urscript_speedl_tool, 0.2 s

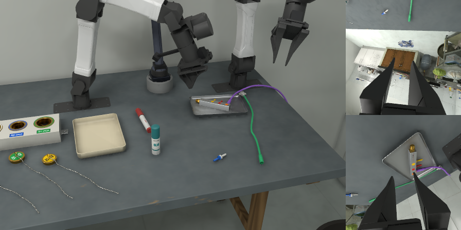R 64 605 1127, 42 91 4, 29 -17 94, 38. L 309 458 985, -24 75 -62, 97 15 -19, 32. Camera 1537, 0 55 84, 100 -1 0

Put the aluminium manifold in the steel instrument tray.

halt
